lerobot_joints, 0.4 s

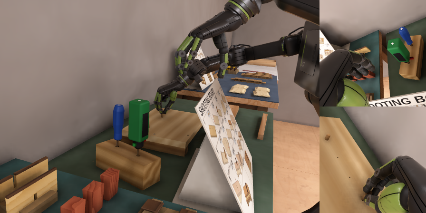R joints 71 30 -88 87 39 -48 51, 599 -69 82, 13 4 -99, 92 36 14, 0, tips 15 40 124, 24 55 125, 6 55 125, -9 40 64, -21 39 58. L joints 97 83 -74 116 75 -83 44, 439 399 321, 0 0 -100, -98 -20 0, 73, tips 15 -3 124, 21 -91 125, 4 -91 125, -12 -91 122, -27 -89 109. Torso joints 443. Base. Camera 414 1060 408, 17 -95 -26, -98 -19 7
{"right_j1.pos": 70.7, "right_j2.pos": 30.5, "right_j3.pos": -87.5, "right_j4.pos": 87.0, "right_j5.pos": 39.3, "right_j6.pos": -48.3, "right_j7.pos": 51.0, "right_grip.pos": 0, "right_thumb_x.pos": 14.8, "right_thumb_y.pos": 40.4, "right_thumb_z.pos": 124.3, "right_index_x.pos": 24.3, "right_index_y.pos": 54.8, "right_index_z.pos": 125.3, "right_middle_x.pos": 6.3, "right_middle_y.pos": 54.6, "right_middle_z.pos": 124.9, "right_ring_x.pos": -9.5, "right_ring_y.pos": 40.2, "right_ring_z.pos": 63.6, "right_little_x.pos": -21.5, "right_little_y.pos": 39.2, "right_little_z.pos": 57.5, "left_j1.pos": 97.0, "left_j2.pos": 83.4, "left_j3.pos": -74.3, "left_j4.pos": 116.3, "left_j5.pos": 75.0, "left_j6.pos": -83.0, "left_j7.pos": 43.7, "left_grip.pos": 76, "left_thumb_x.pos": 14.6, "left_thumb_y.pos": -3.0, "left_thumb_z.pos": 124.3, "left_index_x.pos": 21.3, "left_index_y.pos": -90.9, "left_index_z.pos": 125.5, "left_middle_x.pos": 3.9, "left_middle_y.pos": -90.8, "left_middle_z.pos": 125.1, "left_ring_x.pos": -12.2, "left_ring_y.pos": -91.4, "left_ring_z.pos": 121.7, "left_little_x.pos": -26.9, "left_little_y.pos": -89.5, "left_little_z.pos": 109.0, "t1.pos": 443.4, "forward.pos": 0.0, "left.pos": 0.0, "turn_left.pos": 0.0}

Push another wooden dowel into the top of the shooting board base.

{"right_j1.pos": 70.5, "right_j2.pos": 30.5, "right_j3.pos": -87.5, "right_j4.pos": 87.0, "right_j5.pos": 39.0, "right_j6.pos": -48.4, "right_j7.pos": 51.2, "right_grip.pos": 0, "right_thumb_x.pos": 15.4, "right_thumb_y.pos": 43.1, "right_thumb_z.pos": 123.2, "right_index_x.pos": 23.9, "right_index_y.pos": 53.3, "right_index_z.pos": 124.8, "right_middle_x.pos": 6.2, "right_middle_y.pos": 53.7, "right_middle_z.pos": 124.5, "right_ring_x.pos": -9.5, "right_ring_y.pos": 40.2, "right_ring_z.pos": 63.9, "right_little_x.pos": -21.2, "right_little_y.pos": 39.2, "right_little_z.pos": 57.8, "left_j1.pos": 97.0, "left_j2.pos": 83.4, "left_j3.pos": -74.3, "left_j4.pos": 116.2, "left_j5.pos": 74.9, "left_j6.pos": -82.9, "left_j7.pos": 43.6, "left_grip.pos": 76, "left_thumb_x.pos": 14.5, "left_thumb_y.pos": -2.9, "left_thumb_z.pos": 124.3, "left_index_x.pos": 21.5, "left_index_y.pos": -91.0, "left_index_z.pos": 125.4, "left_middle_x.pos": 3.9, "left_middle_y.pos": -91.0, "left_middle_z.pos": 125.2, "left_ring_x.pos": -12.2, "left_ring_y.pos": -91.5, "left_ring_z.pos": 121.7, "left_little_x.pos": -27.7, "left_little_y.pos": -92.9, "left_little_z.pos": 107.6, "t1.pos": 443.3, "forward.pos": 0.0, "left.pos": 0.1, "turn_left.pos": 0.0}
